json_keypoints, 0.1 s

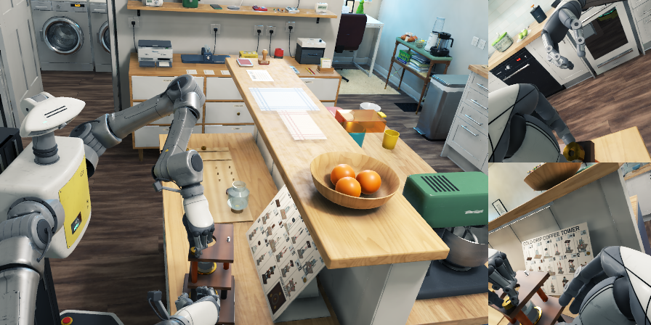R 525 -360 1090, -29 82 -50, 95 33 0, 19, tips 16 33 134, 25 69 135, 6 68 135, -11 69 131. L 510 -180 1074, 0 1 -100, -49 87 1, 9, tips 16 -33 134, 16 -69 135, 7 -47 72, -11 -44 63. Base. Camera 591 -1080 1888, 3 86 -50, 100 1 8
{"right": {"points": [558.7, -458.8, 1149.5, 506.0, -366.7, 1090.0, 543.0, -353.9, 1089.9], "thumb": [15.7, 33.1, 134.1], "index": [24.8, 68.6, 135.5], "middle": [6.5, 68.2, 134.9], "ring": [-11.3, 69.3, 131.4]}, "left": {"points": [509.5, -181.5, 1194.1, 502.6, -167.2, 1074.3, 516.7, -192.2, 1073.9], "thumb": [15.7, -33.1, 133.7], "index": [16.3, -68.8, 135.4], "middle": [7.1, -47.3, 71.7], "ring": [-10.5, -44.3, 62.7]}, "base": [0.0, 0.0, 0.000]}

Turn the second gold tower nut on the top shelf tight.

{"right": {"points": [558.4, -459.1, 1149.7, 505.6, -367.1, 1090.2, 542.7, -354.2, 1090.1], "thumb": [16.0, 32.8, 134.2], "index": [24.6, 68.5, 135.7], "middle": [6.5, 68.4, 135.0], "ring": [-11.3, 69.4, 131.4]}, "left": {"points": [510.0, -181.9, 1194.3, 508.7, -171.2, 1074.4, 510.6, -191.1, 1074.3], "thumb": [16.5, -46.8, 130.0], "index": [18.4, -55.4, 131.0], "middle": [7.1, -47.3, 68.7], "ring": [-10.5, -45.3, 60.7]}}
